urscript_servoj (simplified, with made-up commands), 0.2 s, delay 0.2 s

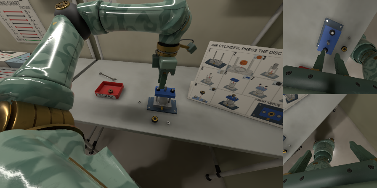R joints 146 45 -102 100 -104 129 -171, 464 -227 263, 0 0 -100, 0 -100 0, 110. L joints 135 46 -104 111 148 -110 48, 470 201 157, 0 0 -100, -76 -65 0, 28. Torso joints 218. Base. Head 42 44. Camera 182 55 395, 54 48 -69, 67 -75 0
right: servoj([2.5474, 0.7845, -1.7814, 1.7457, -1.8152, 2.2573, -2.9831])
right: rq_move(0)
left: servoj([2.3535, 0.7943, -1.8217, 1.9350, 2.5912, -1.9214, 0.8455])
left: rq_move(190)
set_torso([0.218])
set_base([0.000, 0.000, 0.0000])
set_head([0.7286, 0.7646])

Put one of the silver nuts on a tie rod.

left: servoj([2.4043, 0.6641, -1.9331, 2.0375, 2.5020, -1.6754, 1.4019])
